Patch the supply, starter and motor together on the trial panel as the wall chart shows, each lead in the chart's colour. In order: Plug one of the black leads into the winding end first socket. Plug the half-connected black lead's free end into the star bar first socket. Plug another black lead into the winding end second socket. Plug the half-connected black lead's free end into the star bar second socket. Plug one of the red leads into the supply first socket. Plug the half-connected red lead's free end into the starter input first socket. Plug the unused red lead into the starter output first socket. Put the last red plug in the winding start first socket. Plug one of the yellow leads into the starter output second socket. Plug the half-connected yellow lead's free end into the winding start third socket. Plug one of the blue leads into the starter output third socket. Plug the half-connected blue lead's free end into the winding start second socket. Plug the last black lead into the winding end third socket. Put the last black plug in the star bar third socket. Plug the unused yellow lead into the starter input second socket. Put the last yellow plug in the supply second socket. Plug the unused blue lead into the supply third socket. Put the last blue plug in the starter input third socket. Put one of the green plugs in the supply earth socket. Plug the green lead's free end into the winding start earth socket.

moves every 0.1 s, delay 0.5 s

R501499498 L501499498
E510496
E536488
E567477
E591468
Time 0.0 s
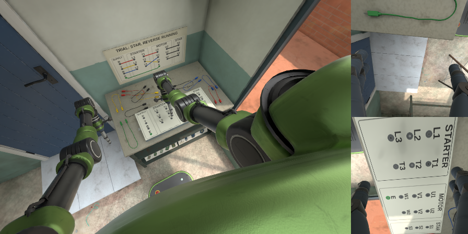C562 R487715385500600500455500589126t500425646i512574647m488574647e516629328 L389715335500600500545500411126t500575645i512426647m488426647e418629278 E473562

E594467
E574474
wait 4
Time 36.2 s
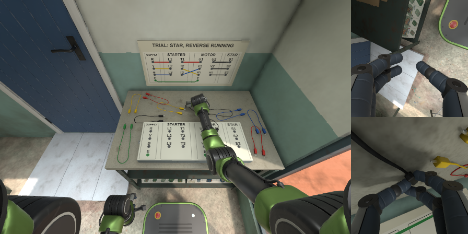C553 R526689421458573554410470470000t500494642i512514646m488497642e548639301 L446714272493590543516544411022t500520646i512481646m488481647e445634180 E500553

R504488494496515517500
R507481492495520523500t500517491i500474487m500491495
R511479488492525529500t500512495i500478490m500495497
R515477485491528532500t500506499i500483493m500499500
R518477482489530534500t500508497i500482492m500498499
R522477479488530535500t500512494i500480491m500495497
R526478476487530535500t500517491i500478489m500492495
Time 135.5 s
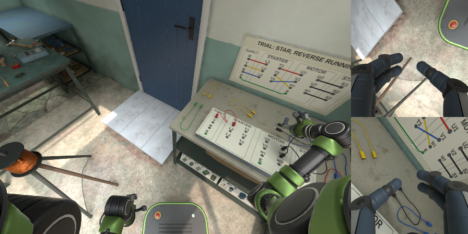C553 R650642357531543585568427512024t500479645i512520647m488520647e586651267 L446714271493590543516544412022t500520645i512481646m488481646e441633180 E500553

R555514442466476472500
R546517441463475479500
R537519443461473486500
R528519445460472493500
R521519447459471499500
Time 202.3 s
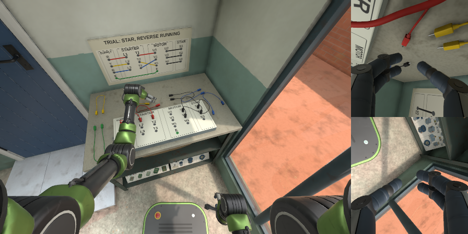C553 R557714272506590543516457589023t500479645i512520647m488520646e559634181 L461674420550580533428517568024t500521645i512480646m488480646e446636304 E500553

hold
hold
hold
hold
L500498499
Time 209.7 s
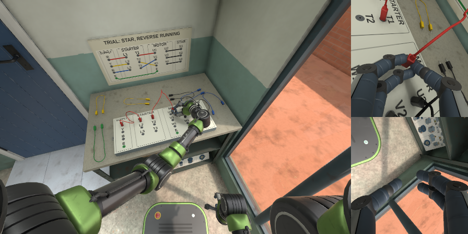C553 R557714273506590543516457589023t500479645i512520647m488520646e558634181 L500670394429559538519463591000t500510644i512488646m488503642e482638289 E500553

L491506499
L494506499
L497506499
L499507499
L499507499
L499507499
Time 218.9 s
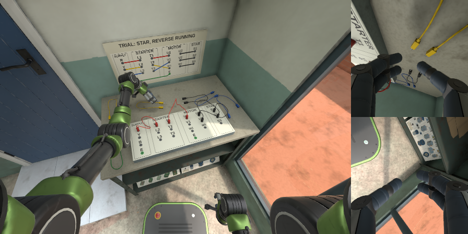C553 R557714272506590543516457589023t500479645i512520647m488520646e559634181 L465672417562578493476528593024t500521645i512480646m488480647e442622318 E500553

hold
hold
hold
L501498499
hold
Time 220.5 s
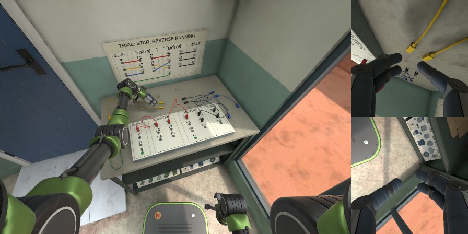C553 R557714272506590543516457589023t500479645i512520647m488520646e559634181 L466677417568573497474529592024t500521645i512480646m488480647e440622317 E500553

L506513498
L504508499
L502504499500499500500
hold
Lt500498501i500504500m500504500
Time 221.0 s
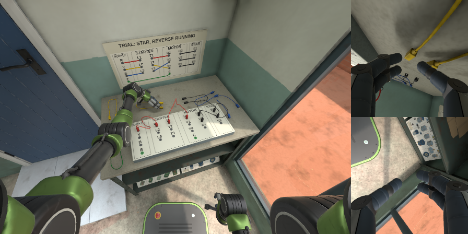C553 R557714272506590543516457589023t500479645i512520647m488520646e559634181 L471685417568573496473530592024t500521645i512480646m488480647e442621319 E500553

Lt500497501m500505500
Lt500497501i500505500m500505500
L501503497t500496500i500505500m500505500
Lt500496500i500505500m500505500
Lt500496500i500505500m500505500
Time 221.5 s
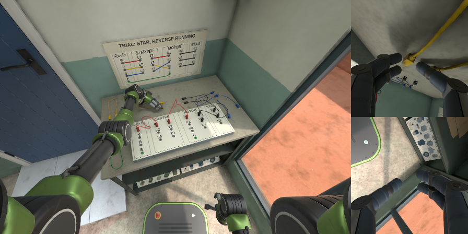C553 R557714273506590543516457589023t500479645i512520647m488520646e559634181 L473688418568573497473529592022t500519645i512480646m488480647e443619320 E500553

Lt500497501i500505500m500505500
Lt500502501i500500499m500505500
Lm500505500
Li500500499m500505500
Lt500488495i500511496m500508496
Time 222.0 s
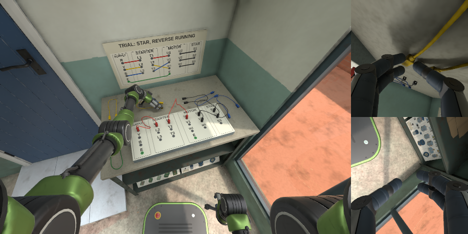C553 R557714273506590543516457589023t500479645i512520647m488520646e559634181 L473688418568573497473530591010t500513645i512486647m488486647e443619320 E500553

Lt500476488i500520492m500517491
Lt500468480i500527487m500524485
Li500527486m500520488
L501502498t500478486i500528486m500512492
Lt500477485i500531484m500513492
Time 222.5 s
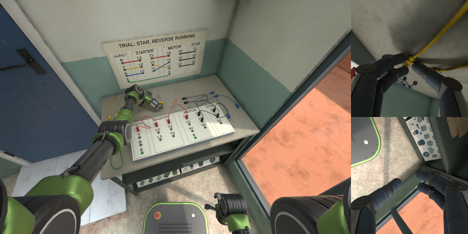C553 R557714273506590543516457589023t500479645i512520647m488520646e559634181 L473688418568573497473530591006t500512645i512486646m488493647e443619320 E500553

Lt500477486
hold
Li500531483
hold
hold
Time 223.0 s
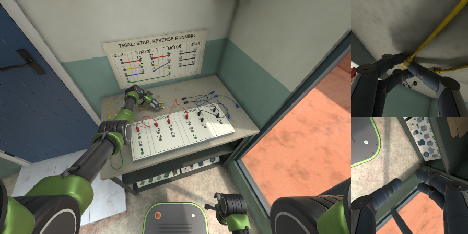C553 R557714272506590543516457589023t500479645i512520647m488520646e559634181 L473688418568573496473530591000t500506642i512486647m488502641e443619320 E500553

L501495497501504505500
L502487496502508511500
L504475493502513519500
L505465489501515525500t500482491i500528486m500509495
L508457483499516532500t500483491
L510453477497515538500t500480489i500530484m500511494
L513452471494513542500t500477486i500532482m500513492
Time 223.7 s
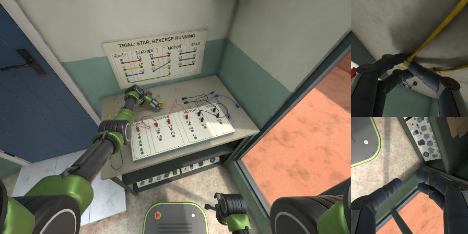C553 R557714273506590543516457589023t500479645i512520647m488520646e559634181 L473688418567574496473530592000t500506642i512486647m488503641e443619320 E500553

L514452467492509544500
L514455462490505545500
L515456459490500546500
L518458455490496546500
L523461451493492546500
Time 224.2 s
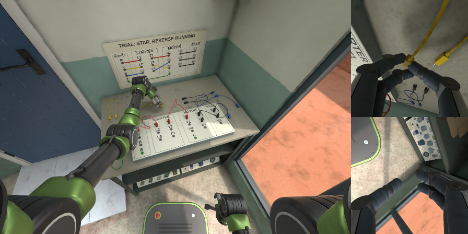C553 R557714272506590543516457589023t500479645i512520647m488520646e559634181 L474677413538591486482522596000t500506643i512486647m488502642e451623317 E500553

L532471445497489544500
L541484441502489542500
L545504438509491537500
L544521439515494532500
L536534446520499526500t500478487i500533481
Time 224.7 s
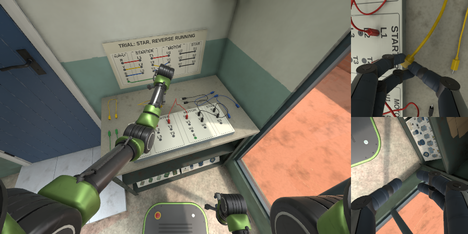C553 R557714272506590543516457589023t500479645i512520647m488520646e559634181 L478661399481595474476521595000t500506643i512486647m488503641e468621315 E500553

L526538456523503520500
L515536469522506514500
L507530480519506508500t500480489i500531482m500511493
L502519489512505504500t500486493i500527485m500507496
Lt500491497i500523488m500503499
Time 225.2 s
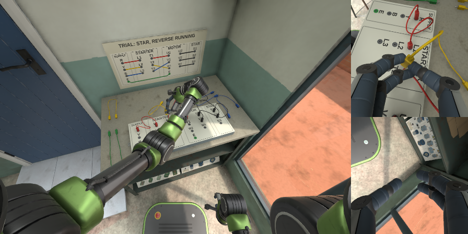C553 R557714272506590543516457589023t500479645i512520647m488520646e558634181 L491656378440575472457500590000t500506643i512486647m488503641e486624305 E500553

Lt500495499i500520490m500500501
Lm500501500
L500500499t500492497i500519491m500501499
hold
hold
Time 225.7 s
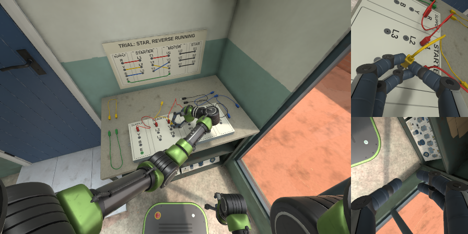C553 R557714273506590543516457589023t500479645i512520647m488520646e558634181 L498669367426567495465468588000t500507643i512486647m488503642e488635290 E500553

hold
hold
hold
Lt500490496i500518492
hold
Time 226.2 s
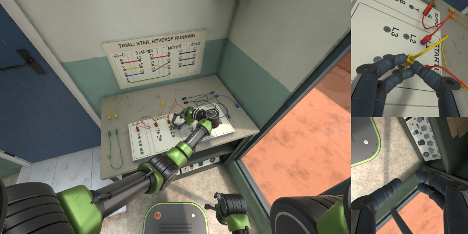C553 R557714273506590543516457589023t500479645i512520647m488520646e558634181 L498670366425566497466466588000t500510645i512488646m488502643e487636289 E500553

L499500499
L497504499503500499500
L496508500505500497500
L496510500505500497500
L497509500
L498508500
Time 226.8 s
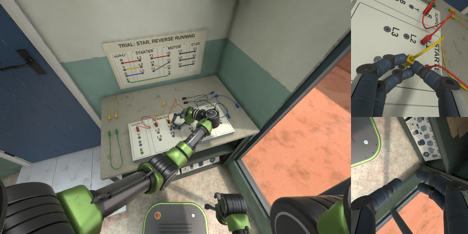C553 R557714273506590543516457589023t500479645i512520647m488520646e558634181 L498670366425566497466466588000t500509645i512488646m488502642e488636289 E500553

L499507500
L499507499
L499507499
L498508499
L497510499t500487494i500520491m500504498
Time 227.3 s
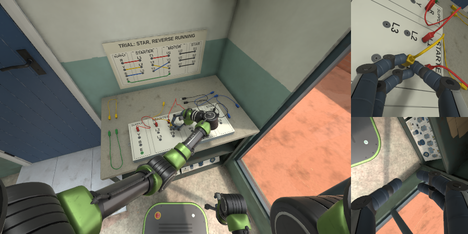C553 R557714273506590543516457589023t500479645i512520647m488520646e558634181 L497673367427568500465463586000t500509645i512488646m488502642e486637288 E500553

L496511499t500483491i500522489m500506496
L496511499t500480489i500524487m500508495
L495512499t500478488i500527486m500510494
L495513499t500475486i500528484m500511493
L495513499t500474485i500529484m500512493
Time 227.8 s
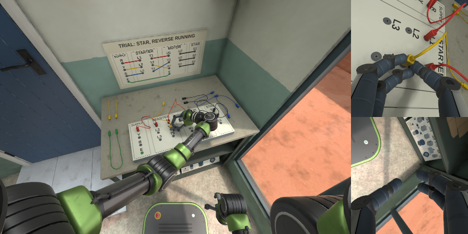C553 R557714273506590543516457589023t500479645i512520647m488520646e558634181 L497675367427568500465463586000t500510645i512488646m488502642e486637288 E500553

L496511499
L496511499t500471481i500525488
hold
hold
hold
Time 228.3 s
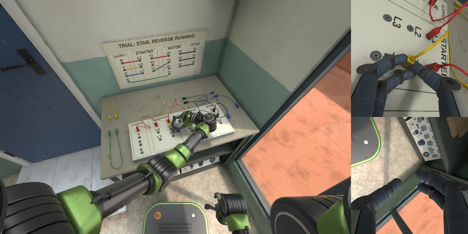C553 R557715273506590543516457589023t500479645i512520647m488520646e558634182 L497678367427568500465463586000t500509644i512489645m488504641e486637289 E500553

L498507499t500484491i500515494m500506496
L500503499t500499500i500502500m500501500
Lt500501500i500499500m500499500
L500502499t500502500i500497500m500497500
Lt500502500i500497500m500496500
Lt500506500i500493500m500488502
L499497499t500507501i500492501m500483504
L499495499t500506501i500494501m500483505
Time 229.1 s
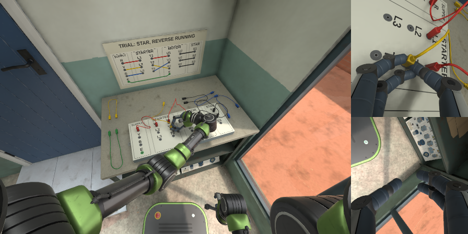C552 R557714273506590543516457589023t500479645i512520647m488520646e558634182 L497678367427568500465463586000t500510644i512488645m488505641e487637289 E500553

L500493499t500504501i500499501m500484505
L501492499i500502501m500484505
L505488499m500485503
L508483500501499499500t500502500i500501500m500487502
L509475504505495493500m500493501
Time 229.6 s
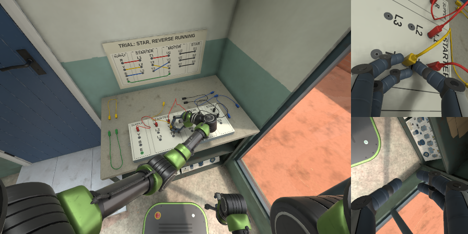C553 R557714273506590543516457589023t500479645i512520647m488520646e558634181 L497678367427568500465463586010t500516644i512481646m488497642e487637288 E500553

L506468511509490485500m500502500
L496460523514483477500m500505499
L484454535518479472500
L468453544520476471500
L456456548522476473500
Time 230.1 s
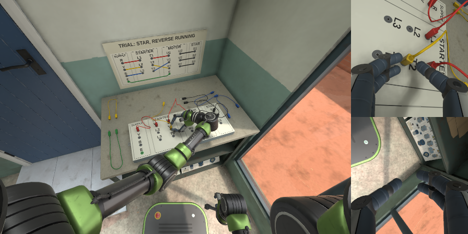C553 R557714273506590543516457589023t500479645i512520647m488520646e558634181 L499675367427568500465463586024t500520645i512480647m488477647e487636288 E500553

L448464550523475474500m500501500
L445475549525474474500
L449489548526473473500
L455501546527473472500
L462509542527472472500
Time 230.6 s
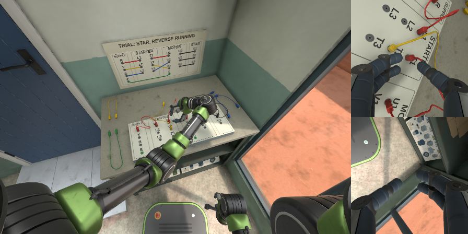C553 R557714273506590543516457589023t500479645i512520647m488520646e558634181 L497661376448585501439462570024t500521645i512480647m488479647e485633295 E500553

L468512538527471472500
L473510534527470473500
L477506529525470473500
L481502522522472475500
L485501516519474478500
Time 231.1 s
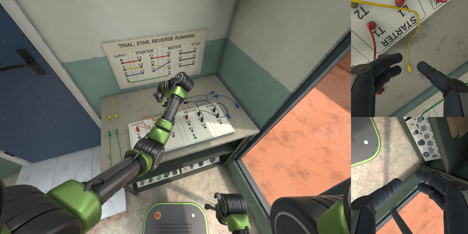C553 R557714273506590543516457589023t500479645i512520647m488520646e558634181 L479653395478596518409474532024t500521645i512480647m488480646e474630305 E500553

L490500510514479482500
L494501506511483487500
L497499503507489491500
L498500501
L499499500501498498500
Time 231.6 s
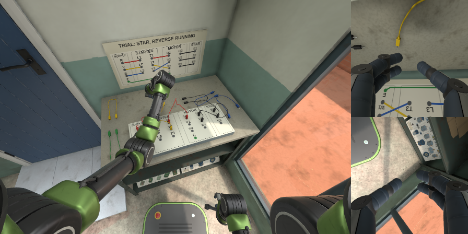C553 R557714272506590543516457589023t500479645i512520647m488520646e558634181 L470656409500589546401505490024t500521645i512480647m488480646e464632306 E500553

hold
hold
B500499500
B503491501
B507478501
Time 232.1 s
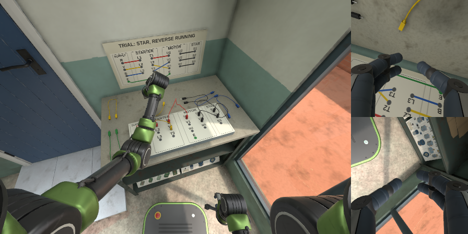C553 R557714272506590543516457589023t500479645i512520647m488520646e559634181 L467656412504581559408525471024t500521645i512480647m488480646e462634305 E500553

B511468502
L506500500 B510469502
B506480501
hold
hold
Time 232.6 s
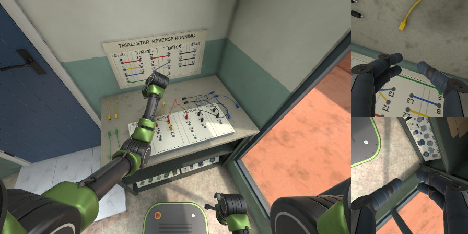C553 R557714273506590543516457589023t500479645i512520647m488520646e560634181 L467656413504581559408526471024t500521645i512480647m488480646e463634306 E500553

hold
hold
hold
hold
hold
